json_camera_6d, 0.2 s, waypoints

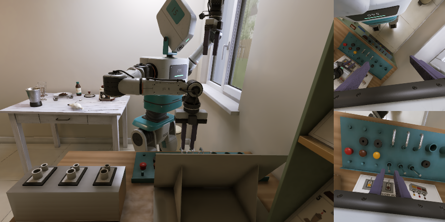R 91 155 753, -5 94 33, 100 2 9, 28. L 246 -330 968, -5 94 33, 58 -24 78, 128. Base. Camera 539, 5 -94 -33
{"right": {"position": [0.091, 0.155, 0.753], "rotation": [-0.076, -0.335, 0.939, 0.996, 0.023, 0.089], "gripper": 0.028}, "left": {"position": [0.246, -0.330, 0.968], "rotation": [-0.810, -0.233, 0.539, 0.585, -0.237, 0.776], "gripper": 0.128}, "base": [0.000, 0.000, 0.000]}

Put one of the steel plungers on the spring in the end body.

{"right": {"position": [0.090, 0.166, 0.756], "rotation": [-0.077, -0.335, 0.939, 0.996, 0.023, 0.090], "gripper": 0.028}, "left": {"position": [0.246, -0.330, 0.968], "rotation": [-0.810, -0.233, 0.539, 0.585, -0.237, 0.776], "gripper": 0.128}, "base": [0.000, 0.000, 0.000]}
